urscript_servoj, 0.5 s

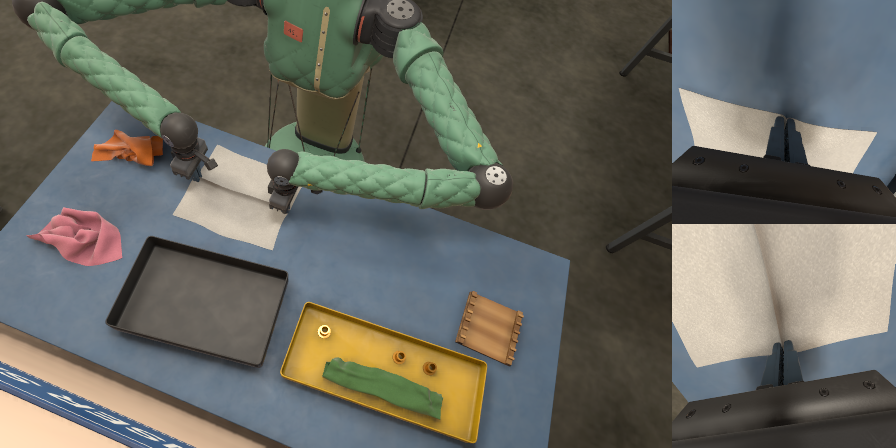R joints 95 48 -101 124 -92 81 -15, 623 -153 14, 0 0 -100, 100 1 0, 3. L joints 86 46 -91 124 85 -88 -11, 618 127 14, 0 -1 -100, 100 1 0, 3. Torso joints 546. Base. Camera 1150 373 1089, -45 -8 -89, -35 93 9
servoj([1.6534, 0.8436, -1.7696, 2.1662, -1.6078, 1.4220, -0.2650]) # right
rq_move(248) # right
servoj([1.4964, 0.8103, -1.5885, 2.1700, 1.4796, -1.5334, -0.1988]) # left
rq_move(249) # left
set_torso([0.546])
set_base([0.000, 0.000, 0.0000])

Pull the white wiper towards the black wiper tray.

servoj([1.7037, 0.8515, -1.7240, 2.1844, -1.5404, 1.4792, -0.2597]) # right
rq_move(243) # right
servoj([1.5461, 0.8100, -1.5416, 2.1813, 1.5554, -1.5902, -0.1895]) # left
rq_move(255) # left
set_base([0.000, 0.000, -0.0003])
